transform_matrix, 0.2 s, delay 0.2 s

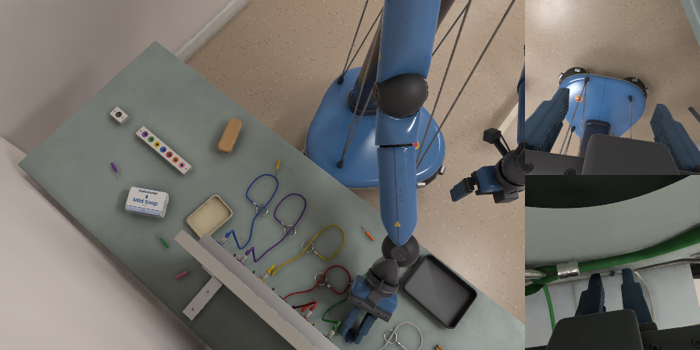R 738 -315 18, 72 -45 -53, 53 85 0, 23. L 460 0 96, 0 0 -100, 0 -100 0, 94. Base. Camera 687 -513 997, -32 3 -95, 8 100 0
right matrix: -0.449 0.532 0.718 0.738 0.282 0.847 -0.451 -0.315 -0.848 0.000 -0.530 0.018; gripper: 0.023
left matrix: 1.000 0.000 0.000 0.460 0.000 -1.000 0.000 0.000 0.000 0.000 -1.000 0.096; gripper: 0.094
base: 0.000 0.000 0.000

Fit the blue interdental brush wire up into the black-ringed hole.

right matrix: -0.451 0.533 0.716 0.738 0.282 0.846 -0.452 -0.315 -0.847 -0.002 -0.532 0.017; gripper: 0.006
left matrix: 1.000 0.000 0.000 0.460 0.000 -1.000 0.000 -0.001 0.000 0.000 -1.000 0.096
